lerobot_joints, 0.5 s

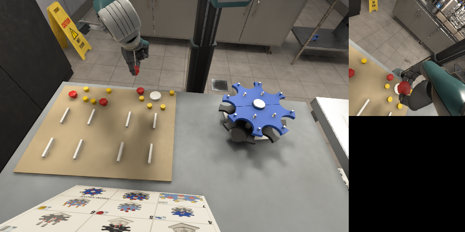R joints 38 88 -45 112 105 -110 -143, 300 -396 216, 9 -1 -100, -98 19 -9, 27, tips 15 26 124, 24 68 125, 6 67 125, -10 41 57, -22 41 52. Torso joints 822. Base. Camera 808 -357 611, -58 13 -81, 17 98 4
{"j1.pos": 38.4, "j2.pos": 88.2, "j3.pos": -44.6, "j4.pos": 112.3, "j5.pos": 105.2, "j6.pos": -110.4, "j7.pos": -142.6, "grip.pos": 28, "thumb_x.pos": 14.5, "thumb_y.pos": 26.0, "thumb_z.pos": 124.1, "index_x.pos": 23.8, "index_y.pos": 67.8, "index_z.pos": 124.9, "middle_x.pos": 6.3, "middle_y.pos": 67.4, "middle_z.pos": 125.1, "ring_x.pos": -9.8, "ring_y.pos": 40.8, "ring_z.pos": 57.0, "little_x.pos": -21.6, "little_y.pos": 40.7, "little_z.pos": 51.8, "t1.pos": 821.8, "forward.pos": 0.0, "left.pos": 0.0, "turn_left.pos": 0.0}

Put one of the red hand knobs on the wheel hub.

{"j1.pos": 63.2, "j2.pos": 68.2, "j3.pos": -60.5, "j4.pos": 112.9, "j5.pos": 111.1, "j6.pos": -114.3, "j7.pos": -117.3, "grip.pos": 12, "thumb_x.pos": 16.0, "thumb_y.pos": 45.6, "thumb_z.pos": 118.3, "index_x.pos": 22.6, "index_y.pos": 59.0, "index_z.pos": 122.3, "middle_x.pos": 6.0, "middle_y.pos": 57.3, "middle_z.pos": 121.2, "ring_x.pos": -9.8, "ring_y.pos": 43.6, "ring_z.pos": 55.2, "little_x.pos": -21.3, "little_y.pos": 40.8, "little_z.pos": 51.5, "t1.pos": 820.6, "forward.pos": 0.0, "left.pos": 0.0, "turn_left.pos": 0.0}
